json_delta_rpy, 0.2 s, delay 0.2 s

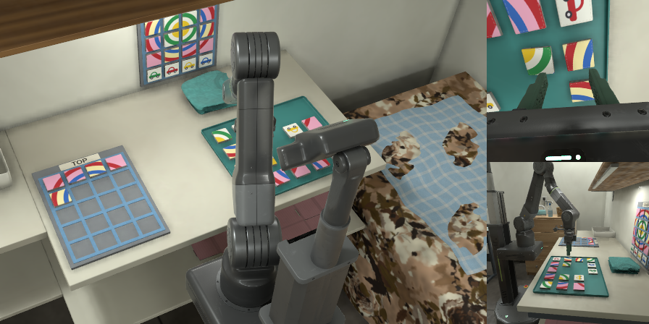R 439 -217 76, 0 1 -100, 4 100 1, 58. Base. Camera -678 526 1473, 57 -37 -74, -47 -88 7

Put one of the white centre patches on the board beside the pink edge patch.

{"arm": {"position": {"x": -1.4, "y": -9.1, "z": -12.9}}}
